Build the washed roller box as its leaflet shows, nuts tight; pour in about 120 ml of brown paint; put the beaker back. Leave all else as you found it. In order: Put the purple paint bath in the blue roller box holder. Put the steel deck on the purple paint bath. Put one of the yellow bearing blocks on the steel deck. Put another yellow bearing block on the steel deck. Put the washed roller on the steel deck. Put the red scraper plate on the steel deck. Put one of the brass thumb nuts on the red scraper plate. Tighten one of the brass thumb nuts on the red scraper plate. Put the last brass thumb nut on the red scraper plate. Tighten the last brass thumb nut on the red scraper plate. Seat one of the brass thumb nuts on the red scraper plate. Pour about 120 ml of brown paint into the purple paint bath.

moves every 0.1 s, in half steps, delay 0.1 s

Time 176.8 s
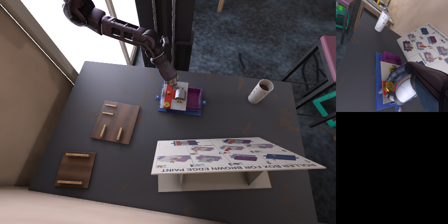C565 R502658363501600500568500427014t506526603i521553605m504552604r492535548l482534543e422596395

hold
Rt515528487i497482493m501492496r499501499
R509498505500500500500
hold
hold
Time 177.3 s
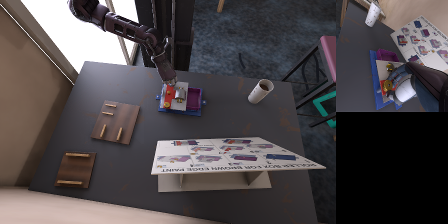C565 R501659362500600499559500419012t509527603i522554605m505549603r491536547l482535542e425596401

Rt512521492i496486495m499495498
R511498507502490499500t504507498i498495498m500498499
R511498507502462499500t500499500i500501500m500501500e473498447
R509498505502430499500t500497500i501503500m501503500e454492401
R509498505502408499500t501496500i501505500m500505500e452486367
R508500507503402500500t503495500i500505500m500508501r500499504l500499503e465478351
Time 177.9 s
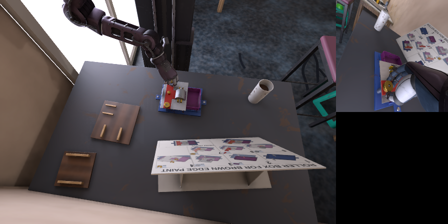C565 R501658362500600499575500434017t508523604i522556605m505551603r491536547l482535542e421596392

R504500505501402502500t505497500i499502500m500508501r500499503l500499502e483468339
R500500503503408500500t505498500i498500500m500505501r500498506l501498505
R497500500503440500500t504500501m500501501r500500503l500499502
R496500498t501501501r500500503l501498503
Rr500500502l501499502
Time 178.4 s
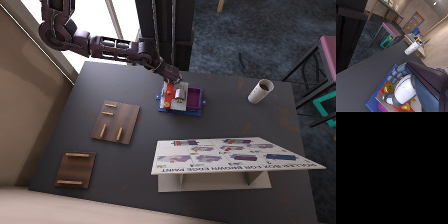C565 R502658363500600499600500501029t513518604i520559605m505560605r491534552l482533547e418589359

R500500503500498500500t499501500l501499502
Rr500500502
Rt500506500i500496500m500495500r500500502l500501502
hold
Rt500505500i500495500m500495500
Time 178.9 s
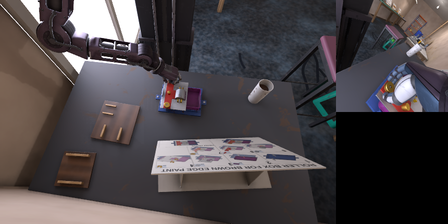C565 R502658363500600500600500504025t513520605i520558605m505558605r491534555l482532549e418588357

Rt500500499i500495500m501500500
Rt500503499i500499500m500499500
Rt501514496i499495498m500494497r500500499l500500499
Rt502526491i498490496m499488495r500500497l500500498
Rt503532486i498486494m499485493
R503500500500502500500t503531487i498486495l501500498
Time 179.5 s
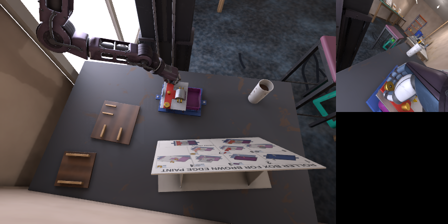C565 R502658363500600500600500504018t513524604i520554605m505554605r491534554l482533549e418588357

R504500499500516500500t502523492i498490497m500489495r500500498l501500498
R504498499500530500500i498491497r500500498
R503498500500538500500t502526490i498489497m500488495r500500498l500500498
R503500500500540500500t503529488i498488496m499486494r500500498l500500498
R503500497500542500500t505530486i498487495m499485493r500500498
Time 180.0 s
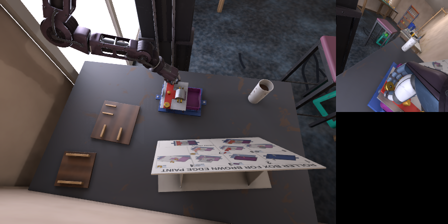C565 R502658363500600500599500485017t511524604i520553605m506554605r491534551l482533546e417591366

R503500497500542500500t507530487r500500498l500501498
R503500497500542500500r500501498
R503500497500542500500e511510565
R502500496498542501500t511530487i498489496r500501498l500501499
R502500496498542501500
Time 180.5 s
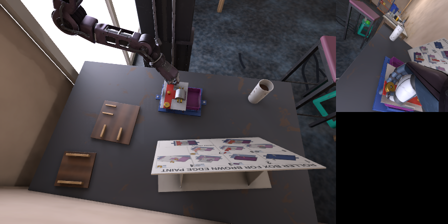C565 R502658364500600501587500451015t506525604i520551604m506555605r492535548l482534544e418594383

R502500496498542501500t515530487m498484493r500501499l500501499
R500500497500542500500
R500500497500542500500t517530486
R500500497500540500500
R504498502500526500500t517529486i496486495m501488494
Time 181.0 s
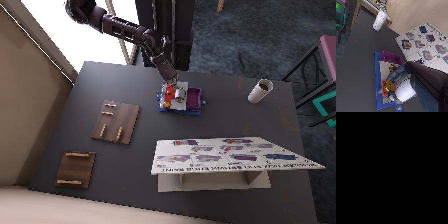C565 R501658363500600500566500425013t506526603i521553605m504552604r492536547l482535543e423596397

Rt516528487i496484494m501490495
hold
Rt515527487i496482493m500492496
hold
Rt508515495i498491497m500496498
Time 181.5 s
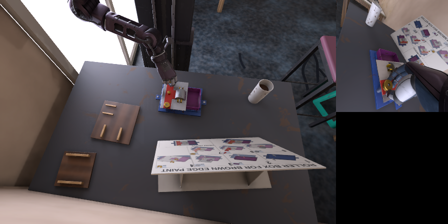C565 R501658362500600500559500419012t509527603i519555605m505549603r492536547l482535543e426596402

R511494507502500499500t499500500i501500500m499500500
R511488507t500498500i502502500m500502500
R511482507t501496500i502504500m500504500e496500495
R509474505t503494500i501506500m501506500r500500501l500500501
R505472503t505495500i500503500m500507500r500499504l501498504
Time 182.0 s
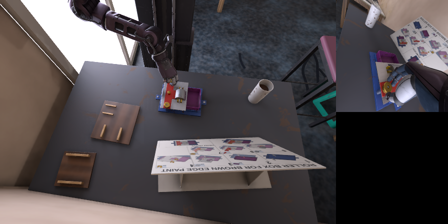C565 R502656363500600500559500419020t508523604i521558605m505553604r492536547l482535543e426596402

R501476502t504496501m500506501r500499503l500499503
Rt502499501m500503501r500499505l500498504
Rr500499504l500499503
Rr500499504l501499503
R503500497r500500502
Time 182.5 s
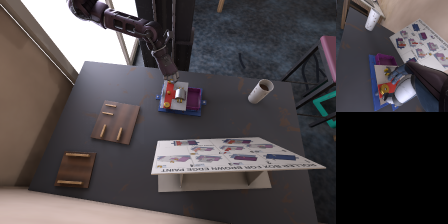C565 R502652364500600500559500419029t512519605i520560605m505560605r492534553l482533548e425596402

Rt501500500l500500501
Rr500500501l500500501
R501496494500496500500t500498500i500501500m500502500
R500488484500488500500t500498500
R499486473500478500500
R496492463500466500500
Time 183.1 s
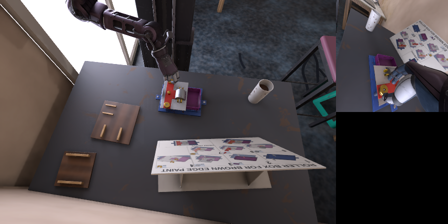C565 R502651363500600500562500421030t513518605i520561605m505561605r492534556l482533550e424596400

R495498455500460500500
R495500453501458502500
R495500453501458502500
R495500453500458500500
R495500453502460499500
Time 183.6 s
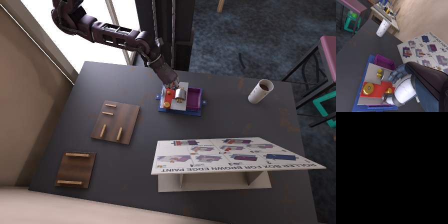C565 R500650352499600500583500445032t512517605i520561605m505561605r492534556l482533550e417594381

R494500454502460499500
R495500455502458499500
R495502455500458500500
R496502454500458500500
R496502454501458502500e510444394
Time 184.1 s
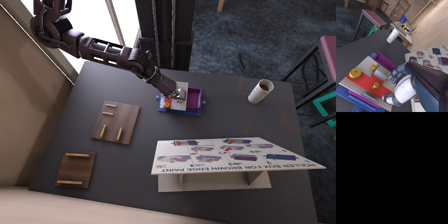C565 R499650341500600500597500477032t512517605i520561605m505561605r492534556l482533550e414587358

R496510460501464502500
R497526471500476500500
R500538487502488499500t500505499i499498500m500499500
R500538497t501511498i499495499m500496499r500500498l500500499
R501526502t500505499i500498500m500498500r500500499l501500500
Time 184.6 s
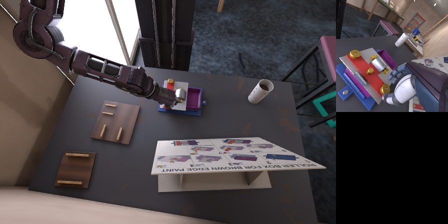C565 R498655333500600500600500503031t513518605i520561605m505561605r492534556l482533550e418578341

R503512503t500498500i500501500r500500501
R504504502t500496501i500502501r500500501l500500501
Rt500496501i500501500
Rt500498500
Rt500505500i500494500m500496500
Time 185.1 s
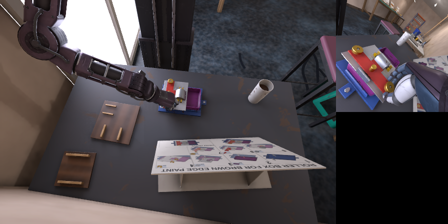C565 R498658333500600500600500503028t513519604i520560605m505559605r492534556l482533550e420579340

Ri500495500
Ri500495500m500496500
Rt500499500i500495500m500496500
Rt500501500i500499500m499500500
Rt501513496i499495498m500495498r500500499l500500499
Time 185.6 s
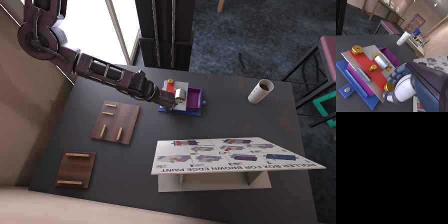C565 R498658333500600500600500503021t513521605i520554606m505555605r492534556l482533550e420579340

Rt502525491i498490496m500491496r500500497l501500498
Rt503531487i498486495m500486494
Ri498486495l501500498
Ri498485495m499486494r500500498l501500498
Rr500500498
Rr500500498l500500498
hold
Rr500500498l500500498
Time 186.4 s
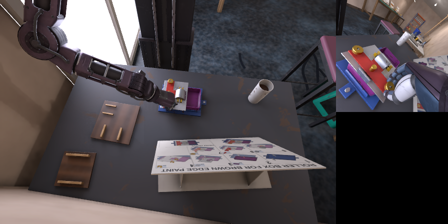C565 R497658333500600500600500503017t513524604i520553605m505554605r492533551l483533546e420579340

R503500500500508500500
R503500500500522500500
R503498500500534500500r500501498l500501498
R503500500498540501500
R503500500498542501500
R504500499500542500500
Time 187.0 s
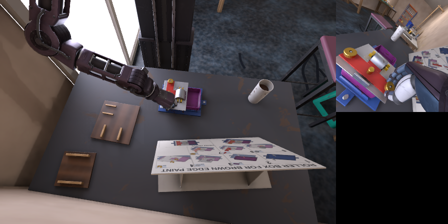C565 R497658333500600500599500484016t511524604i520552605m505554605r492534548l482534544e417584350

R503500497500542500500t508529488i498487495r499501499l500501500
R503500497498542501500
R502500496498542501500t511529487
R502498496498542501500
R502498496500542500500t514529487m499485493r500501500l500501499
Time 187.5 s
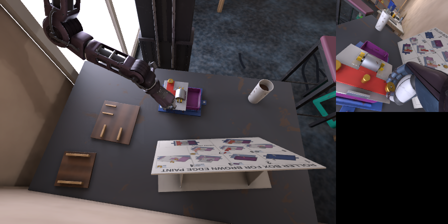C565 R498658334500600500587500451015t506525603i521550605m505555605r491535547l482535543e419592367

R502500496500542500500
R502500496500542500500t516529487
R500500497498542501500
R500500497498534501500t517529487e526512538
hold
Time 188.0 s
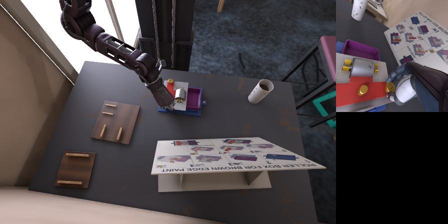C565 R498658333501600500565500424015t505525603i521550605m506555605r491536547l482536542e425597381

Rt518529487i496486494
Ri496484493m499488494
hold
Rt513523491i496487495m500491496
R505496503t505508498i498496499m500497499
R505492503t500499500i500501500m501501500
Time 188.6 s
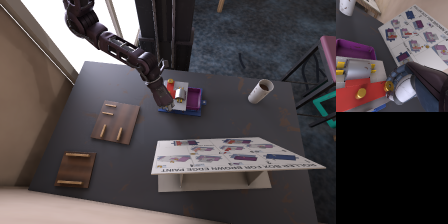C565 R497658333500600500559500419014t508525603i522553605m505552604r491536547l482536542e426598383

R505486503t500497500i501503500m500503500
R504478502t501495500i501505500m500504500
R504472502t504495500i499506500m500506500r500500501l500499503
R503474500t505496500i498504500r500498505l500499502
R500484500t504499501m500502501r500499504l500499504
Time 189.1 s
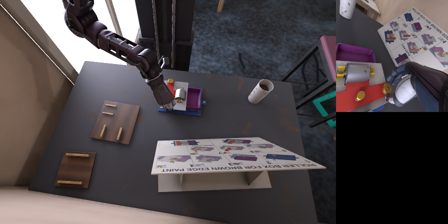C565 R498654333500600500559500419025t508520604i522558605m505557604r491536547l482535543e426598383

Ri499500500l501498505
R502498499r500498503
Rr500498503
Rt501500500
R502498499r500500501l500500501
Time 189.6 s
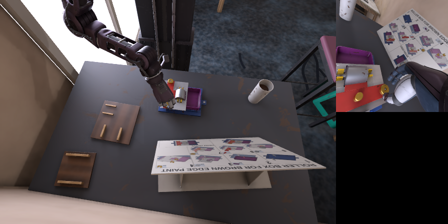C565 R498652333500600500559500419028t512519605i520560605m505559605r492533554l482533549e425598383

R502492499r500501501
R502486499
R502484499r500501501
R502488499
R502494499
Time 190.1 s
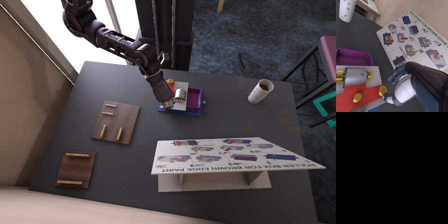C565 R498650333500600500559500419028t513519605i520560605m505559605r492534555l482533550e425597383

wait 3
Rt500497500i500504501m500502500r500500501
Rt500488501i499514502m500510501r500498510l501499503
Rt500478500i498520501m499520501r499507532l501501522
Rt500475499i498524498m498525500r496533545l498520539
Rt500481498m498521499r498555535l493549534
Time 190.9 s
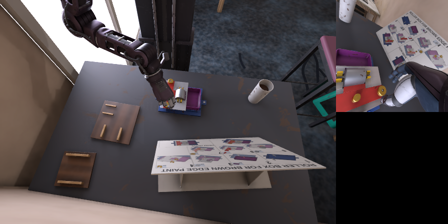C565 R498649333500600500559500419050t513508606i519573607m505569607r492532568l483531556e425597383

Rr499544516l492551516
Rm500505499l497532499
Rr500511498l501511495
R506498501502500499500l501507496
R515494503507502492500r500505499
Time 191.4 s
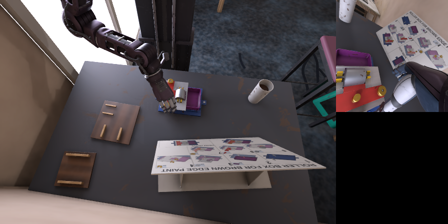C565 R498649333500600500559500419081t513490603i518588604m503590605r489584603l477582589e425597383

R529490507512502486500
R540486511517502476500m500499500
R550486514520502471500
R553488514522502470500
R554492516522502470500
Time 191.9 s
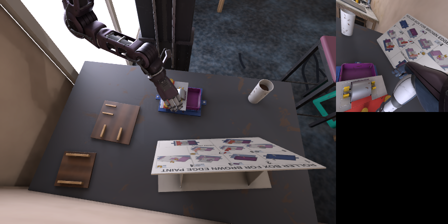C565 R505647336515598510557500418081t513490603i518589604m503589605r489589602l477585587e426598382

R555496517523502468500
R555500517522502467500
R555502517522502467500
R554504516522502467500
R553506514522502467500
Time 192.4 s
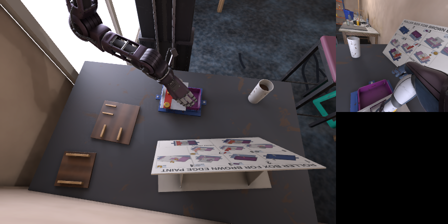C565 R519645341541587527556500417081t513489603i518589604m503589605r489589602l477585587e430599380

R554508516522502467500
R554512516521502468500
R552514517521502468500
R545516515517502473500
R534514511515502480500
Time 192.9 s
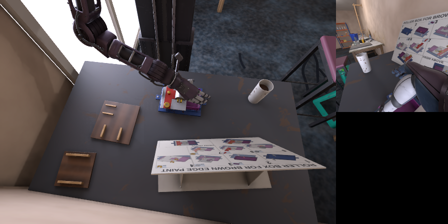C565 R533647345563566541555500416081t513489603i518589604m503589605r489589602l477585587e435599373

R519510505
R507504499502502496500
hold
R501500502500500500500
hold
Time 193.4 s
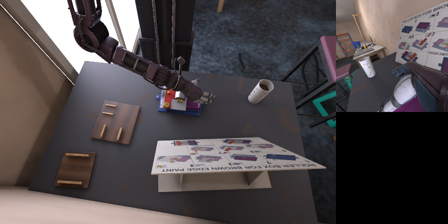C565 R538649346569557544554500416081t513489603i518589604m503589605r489589602l477585587e437599367

hold
B500503500
B500514500
B500528500
B500542501
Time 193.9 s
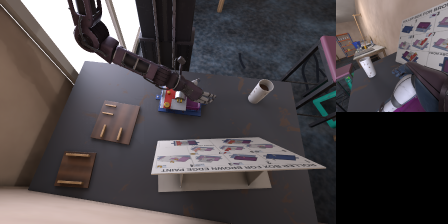C565 R539649346569557544554500416081t513489603i518589604m503589605r489589602l477585587e439599367

B501553501
B501559501
B501562501
B500560501
B500554501
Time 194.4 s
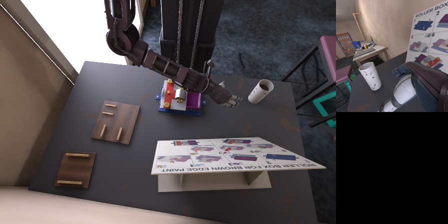C565 R567649342569558544554500416081t513489603i518589604m503589605r489589602l477585587e466599363

B500544500
B500532500
B500517500
hold
hold
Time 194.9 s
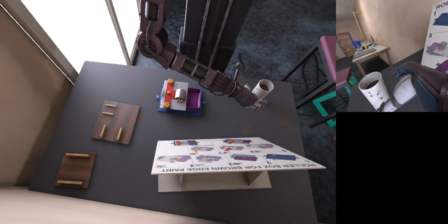C565 R588649340568558544554500416081t513489603i518589604m503589605r489589602l477585587e486599360

hold
hold
hold
R514506504
R520510512
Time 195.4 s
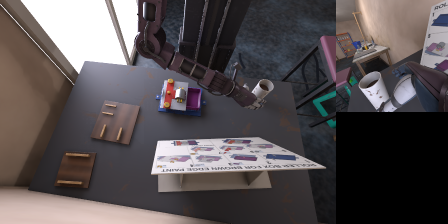C565 R587649340569557544554500416081t513489603i518589604m503589605r489589602l477585587e486599360

R528516519
R535520521
R539522523
R539520523
R532518521
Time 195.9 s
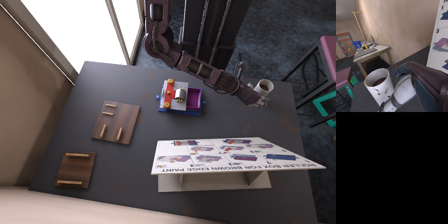C565 R594652344569557544554500416081t513489603i518589604m503589605r489589602l477585587e493600362

R524514514
R513508507
hold
hold
hold
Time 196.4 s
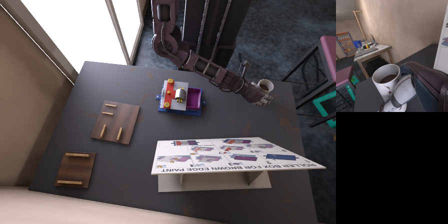C565 R599655347569557544554500416081t513489603i518589604m503589605r489589602l477585587e499601363

Rt500509501i500495501m500494500r500494500l500494503
Rt500516501i500488501m500488500r500488500l500489505
Rt500515501i500487501m500488500r500488500l500489504
Rt500512500i500489500m500488500r500488500l500490502
Rt500506500i500490500m500489500r500489500
Rt500505500i500497500m500495500r500495500
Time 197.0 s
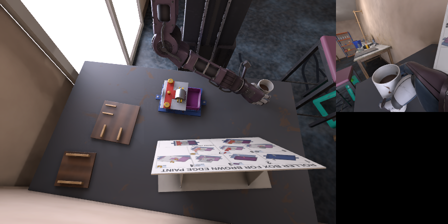C565 R599655347569557544554500416057t513506605i518575606m504576605r489576602l477573592e499601363

Rt500501500i500496500m500496500r500496500
Rt500509500r500496500l500498500
Rt502527495i499488499m500492499
Rt504543486i499479496m500488497r500494499
R502498499t504543485i499478496m500487497r500494499
R503486500t502537488i500480496m500486497l500497500
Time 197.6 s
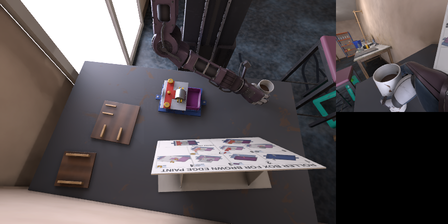C565 R599655347569558544554500416045t513511605i517569606m503570605r489569602l477568592e499601363

R503470500t501528492i500485497m500489498r501496500
R500462500t499520496i500489499m501492499r501497500
R500464500t499515498i500492499m501493499r501498500
R500476500t498511499i500495500m500495500
Rt499508499i500496499r500499500
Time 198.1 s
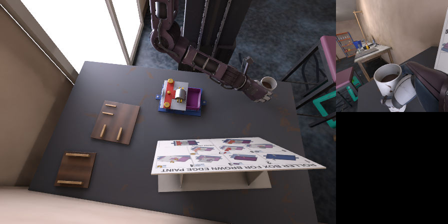C565 R599649347569558544554500416046t513511605i517569605m504570605r489569602l477565592e498602369

Rt500507500i500497500m500496500
Rt501506500i500498500m500496499
Rt501509499i500497500m500495499
Rt501514499i500494500m500494499r501498500
Rt502521497i500491499m501493499r501497500
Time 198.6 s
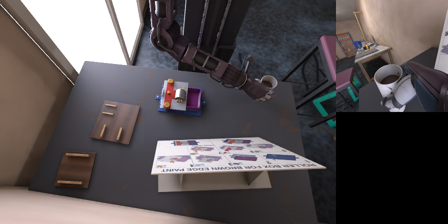C565 R599648347569558544554500416048t512509605i517568605m503570606r489569602l477565592e497602371

R500500500m501492498
Rt501519497
Rt501517497i500493499m500493498
Rt501516498m500494499
Rt501515498i500494500
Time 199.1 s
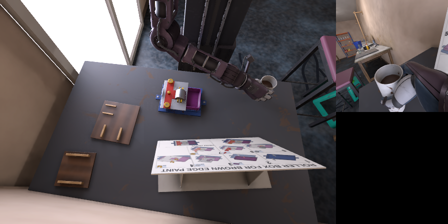C565 R599648347569557544554500416046t512510605i518568605m504570605r490569602l477565592e497602371

Rt501514498i500495499
R493496498t501512499i500495500m500494499
R479490493500498503500r500498499
R461482490500494503500
R443476484498492501500t500513498
